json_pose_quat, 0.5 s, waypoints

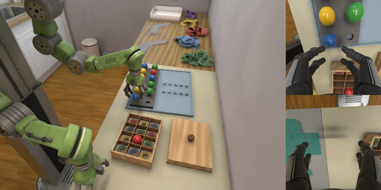R 459 -293 148, 0 0 -100, 0 100 0, 126, tips 18 -74 147, 18 74 147, -18 74 147, -18 -74 147. L 467 216 107, 0 -1 -100, 100 -6 0, 41, tips 19 29 146, 18 -29 146, -18 -29 146, -18 29 146. Base. Camera 679 -495 784, -17 72 -67, 97 23 0
{"right": {"position": [0.459, -0.293, 0.148], "rotation": [0.001, 0.000, -1.000, -0.001], "gripper": 0.126, "thumb": [0.018, -0.074, 0.147], "index": [0.018, 0.074, 0.147], "middle": [-0.018, 0.074, 0.147], "ring": [-0.018, -0.074, 0.147]}, "left": {"position": [0.467, 0.216, 0.107], "rotation": [0.002, 0.728, 0.685, -0.004], "gripper": 0.041, "thumb": [0.019, 0.029, 0.146], "index": [0.018, -0.029, 0.146], "middle": [-0.018, -0.029, 0.146], "ring": [-0.018, 0.029, 0.146]}, "base": [0.000, 0.000, 0.000]}

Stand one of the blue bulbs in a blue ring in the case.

{"right": {"rotation": [0.000, 0.000, -1.000, 0.000]}, "left": {"position": [0.457, 0.249, 0.106], "rotation": [-0.002, 0.728, 0.685, -0.003], "thumb": [0.019, 0.028, 0.146], "index": [0.018, -0.028, 0.146]}}
